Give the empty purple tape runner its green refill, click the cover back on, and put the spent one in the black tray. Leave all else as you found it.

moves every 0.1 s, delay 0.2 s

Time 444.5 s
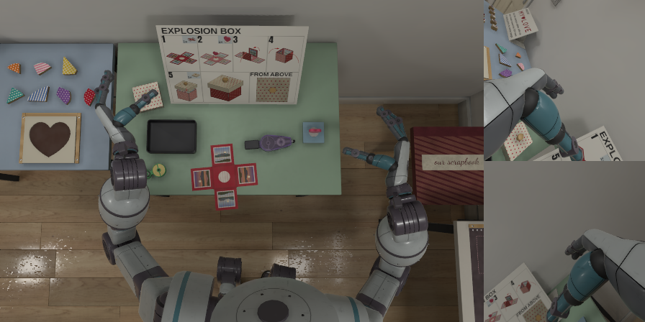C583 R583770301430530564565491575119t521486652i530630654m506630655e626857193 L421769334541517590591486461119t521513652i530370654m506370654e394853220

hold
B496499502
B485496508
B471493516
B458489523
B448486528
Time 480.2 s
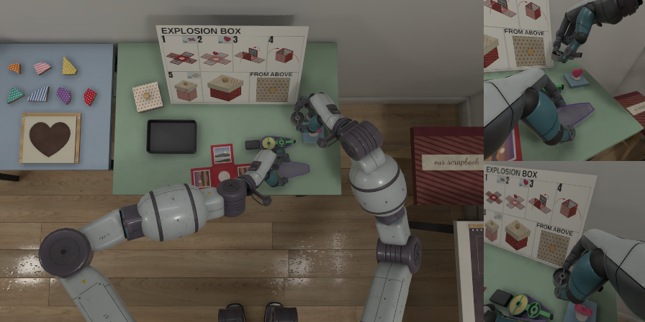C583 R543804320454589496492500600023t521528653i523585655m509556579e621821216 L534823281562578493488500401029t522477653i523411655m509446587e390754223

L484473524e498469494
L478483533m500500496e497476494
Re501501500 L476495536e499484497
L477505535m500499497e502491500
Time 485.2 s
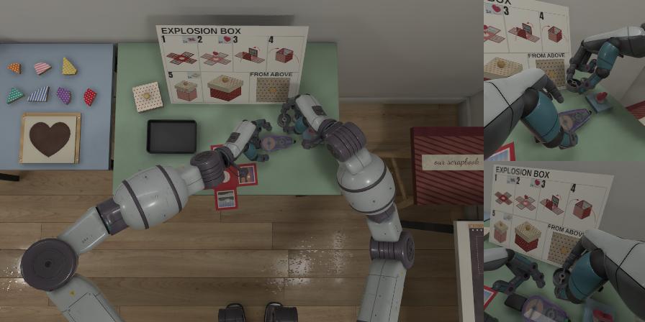C583 R530804319454589496491500600023t521528653i523585655m509556579e616821218 L517810301562578495487504401048t522489653i521395655m509446590e386740219

R449500495501498500500t502507499e470501513 L464491467499500500500m500500501e466495462
R449501494500498500500e469501511 L463496466498500500500e467498461
R450500494e468499511 L462499466e466509458
R450500494500499500500e468499510 L462499466e466517456
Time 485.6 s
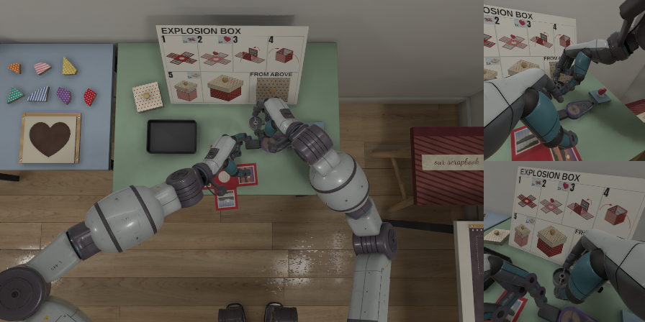C583 R508804316454589495488500599023t522527654i523585655m509556579e604822224 L502804287562578495489503401049t522489653i521395654m509446593e373735204

R449501494500498500500e467499509 L462501465498500501500
R449500494501498500500e475491511 L462500466
R450500494501498500500e483482514 L463500466e472522449
R451500494t500509498i501491498e490473517 L463500466499500500500
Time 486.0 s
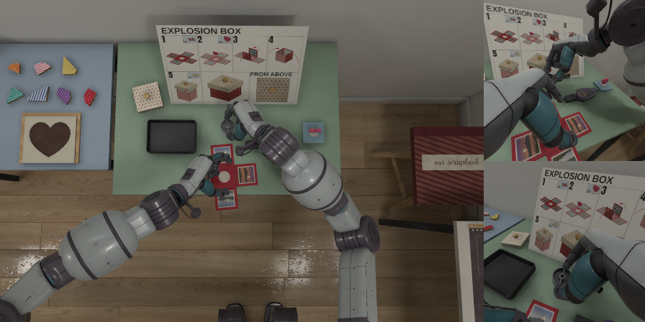C583 R483804313455589493486500599023t523527654i523585655m509556579e587820230 L483803271562578494490501401049t522489653i521395654m509446593e355741179

R450500495500499501500t500510498i501490498e493465519 L466501470
R450500495500498501500t500512498i501489498m500500499e493460520 L473499476
R451502495t501513497i502487497e488461518 L485500486
R452504495500499501500t501514497i502486496e477475512
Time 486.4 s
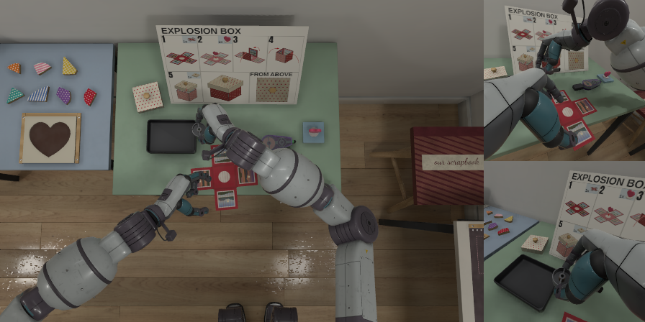C583 R464804311455589493484500599022t522528653i523585655m509556579e584810236 L470803259562578495490501400049t522489653i521395654m509446593e347748162

R452508495500499501500t501515497i502485496e467491506
R454513495500498500500e464501502 L500501501499500500500
R464518496 L500500500499500500500
R477520497
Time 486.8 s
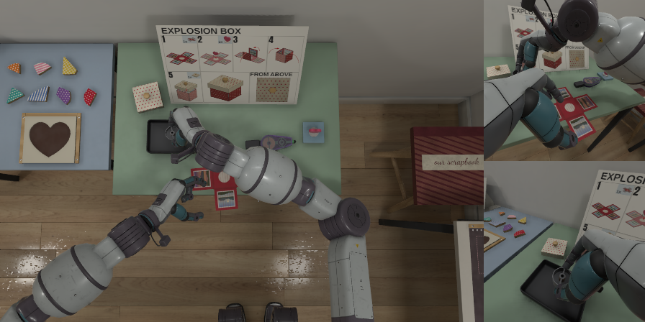C583 R441808308455589491481501598022t522528653i523584654m509556579e569799242 L467803257562578494490500401049t522489653i521395654m509446593e345750157

R490515499
Rt501513498i502488498
Rt500508499i501492499
Rt500507499i501493499
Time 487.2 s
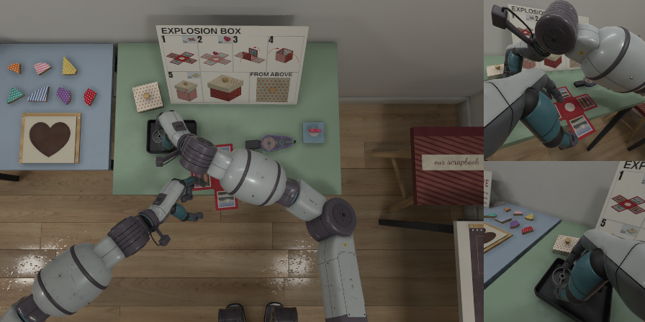C583 R434814308455589491480500598022t522528653i523584654m509556579e565801241 L467803257562578493490500401049t522489653i521395654m509446593e345750157

Rm500500501
hold
hold
R500499499
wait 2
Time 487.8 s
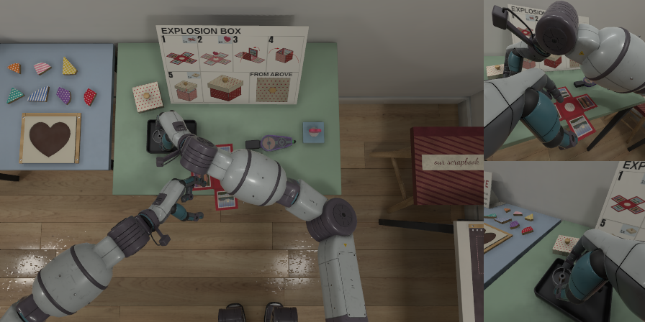C583 R434813308455589491481500598023t522527653i523585655m509556579e565801241 L467803257562578493490500401049t522489653i521395654m509446593e345750157

hold
R500511501
R500521501
R501522501i501492498
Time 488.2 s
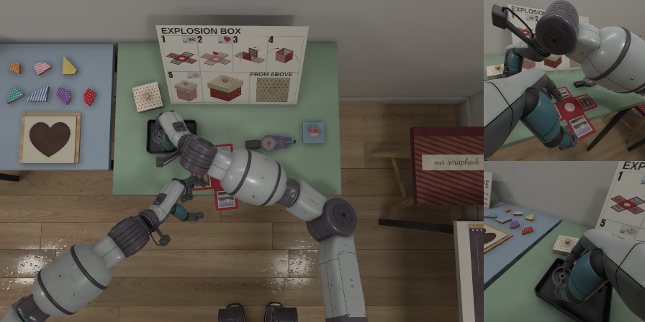C583 R434813307455589491481500598023t522527653i523585655m509556579e565801241 L467803257562578493490500401049t522489653i521395654m509446593e345750157

R501514501i501493498e505501499
R500507500e505497501 L500500500
hold
R500501500
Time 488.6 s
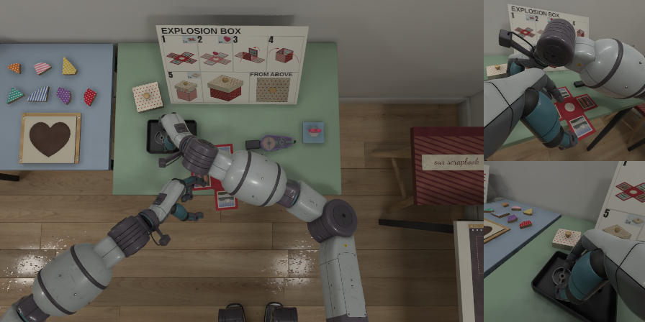C583 R434821308455589491480500598023t522527653i523585655m509556579e566804240 L467803257562578493490500401049t522489653i521395654m509446593e345750157

hold
Rt500505499i500495499
Rt500502500i500498500
R500499500t500499500i500501500
hold
R500499500t500499500i500501500
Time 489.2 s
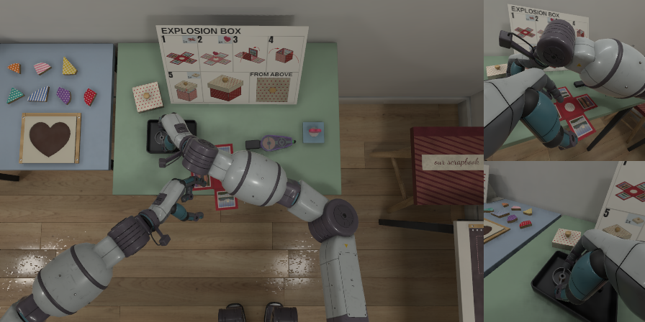C583 R434821308455589491481500598023t521527653i522585655m509556579e566803240 L467803257562578493490500401049t522489653i521395654m509446593e345750157

Rt500499500i500501500
R500497500t500497500i499503500
R500487500t500494500i499507500m500499504
R500475500t500494500i499509500m500499508
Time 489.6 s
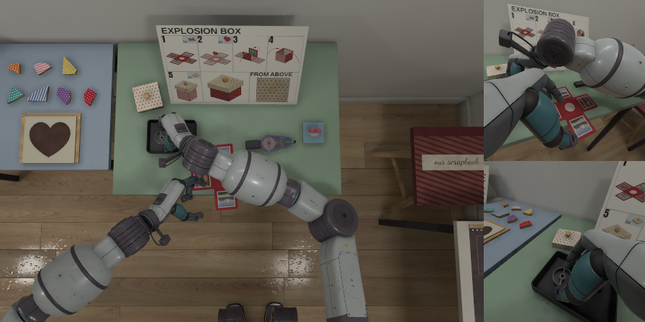C583 R434821308455589491481500598026t521525654i522587655m509556579e566803240 L467803257562578493490500401049t522489653i521395654m509446593e345750157

R500464499m500498509
R502458498500500500500m500500507
R505455496m500500505e501480506
R510458492m500500504
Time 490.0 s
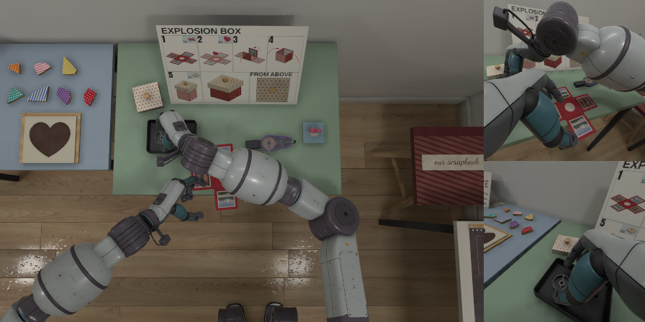C583 R434809308455589491481500598035t521519654i521596655m509554588e566795243 L467803257562578493490500401049t522489653i521395654m509446593e345750157

R517465485
R524473480
R525483479
R523492482
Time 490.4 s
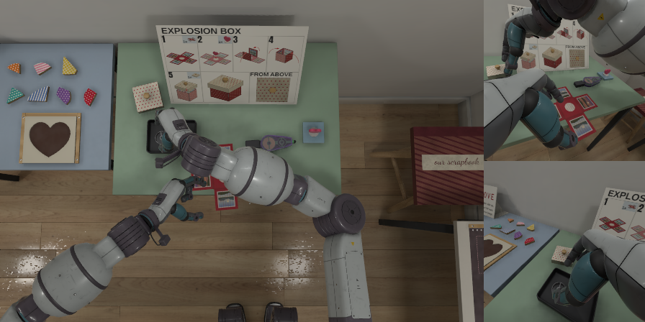C583 R439794304455589492481499598036t521519654i521597655m509554592e569790244 L467803257562578493490500401049t522489653i521395654m509446593e345750157

R514499489
hold
hold
R499500500
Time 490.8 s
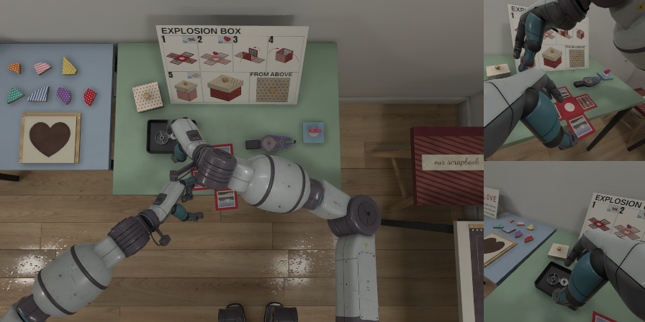C583 R448789297455589492481499598036t521519654i521597655m509554593e579790244 L467803257562578493490500401049t522489653i521395654m509446593e345750157

hold
hold
hold
hold
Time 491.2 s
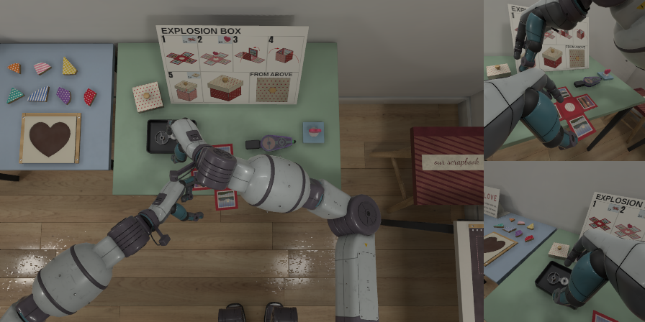C583 R448789296455589491481500598036t521519654i521597655m509554593e579790244 L467803257562578493490500401049t522489653i521395654m509446593e345750157

hold
hold
hold
hold
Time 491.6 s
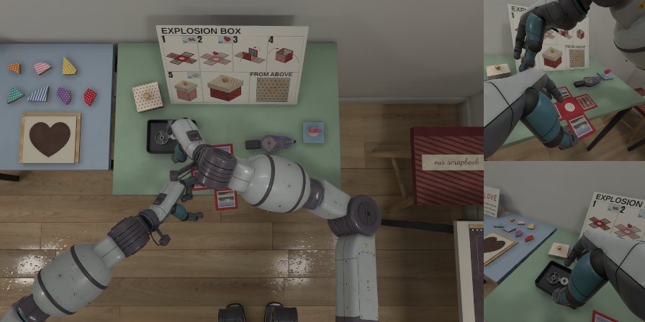C583 R448789296455589491481500598036t521519654i521597655m509554593e579790244 L467803257562578493490500401049t522489653i521395654m509446593e345750157

hold
hold
hold
hold
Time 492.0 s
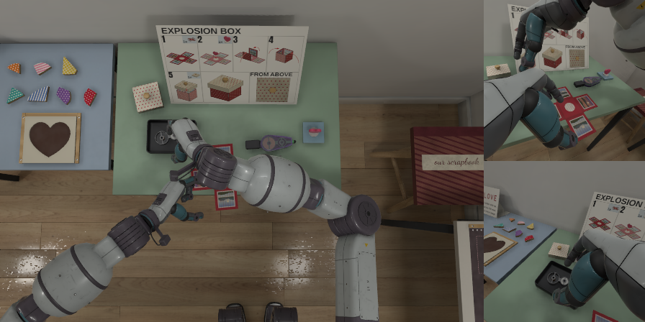C583 R448789296455589491481500598036t521519654i521597655m509554593e579790244 L467803257562578493490500401049t522489653i521395654m509446593e345750157

done
